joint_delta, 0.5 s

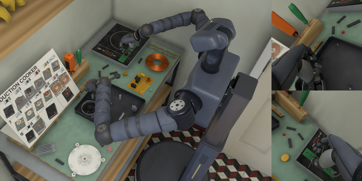R joints 71 57 -84 108 48 -59 54, 567 -233 962, 0 0 -100, 99 13 0, 24, tips 15 27 125, 23 67 125, 7 67 126, -10 40 66, -22 39 59. L joints 62 35 -82 95 41 -56 47, 581 90 892, -1 0 -100, -93 37 1, 13, tips 17 -26 106, 18 -65 108, 6 -43 74, -10 -40 66, -21 -39 59. Torso joints 756. Base. Camera -16 934 2253, 24 -57 -79, -87 -48 8

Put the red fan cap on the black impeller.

R499500500500500501500499t500500500i500500500m500501499r500499499l500500500 L531325481345549532406498t500497500i499499500m500500499r500500500l501500500 B500500500
